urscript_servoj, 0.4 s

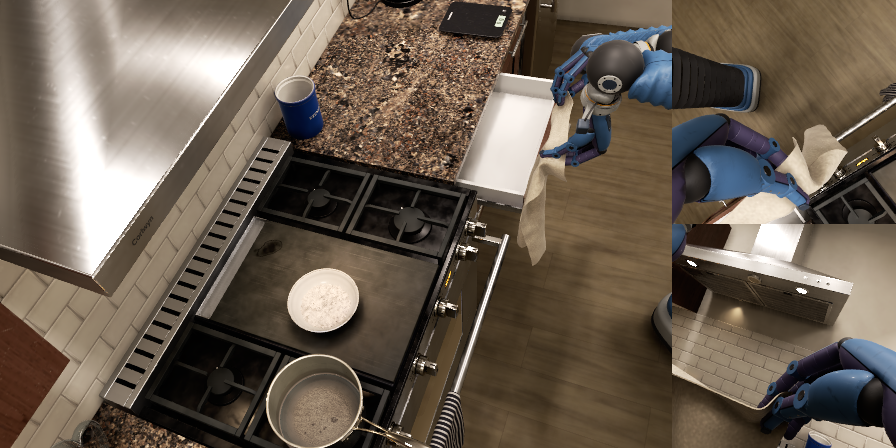R joints 75 38 -42 120 6 -98 76, 767 -236 1352, 80 0 -60, 52 -52 68, 0, tips 13 38 144, 24 46 143, 5 48 143, -10 42 137. L joints 127 4 -110 54 -50 89 8, 875 -121 1355, 54 -47 -70, 58 -40 71, 0, tips 15 -37 144, 23 -45 142, 5 -44 143, -10 -43 138. Torso joints 367. Camera 1418 564 2310, -9 -61 -79, -92 36 -17
servoj([1.3098, 0.6676, -0.7303, 2.1028, 0.1062, -1.7126, 1.3261]) # right
rq_move(255) # right
set_thumb([0.013, 0.038, 0.144]) # right
set_index([0.024, 0.046, 0.143]) # right
set_middle([0.005, 0.048, 0.143]) # right
set_ring([-0.010, 0.042, 0.137]) # right
servoj([2.2135, 0.0739, -1.9258, 0.9389, -0.8758, 1.5485, 0.1437]) # left
rq_move(255) # left
set_thumb([0.015, -0.037, 0.144]) # left
set_index([0.023, -0.045, 0.142]) # left
set_middle([0.005, -0.044, 0.143]) # left
set_ring([-0.010, -0.043, 0.138]) # left
set_torso([0.367])

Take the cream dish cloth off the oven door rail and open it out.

servoj([1.3151, 0.6360, -0.7360, 2.0577, 0.1252, -1.7202, 1.3441]) # right
set_thumb([0.017, 0.065, 0.138]) # right
set_index([0.019, 0.031, 0.134]) # right
set_middle([0.005, 0.038, 0.138]) # right
set_ring([-0.010, 0.043, 0.137]) # right
servoj([2.1712, 0.1790, -1.8652, 1.0033, -0.7543, 1.4376, 0.3599]) # left
set_thumb([0.017, -0.065, 0.139]) # left
set_index([0.019, -0.031, 0.135]) # left
set_middle([0.005, -0.035, 0.138]) # left
set_ring([-0.010, -0.042, 0.138]) # left
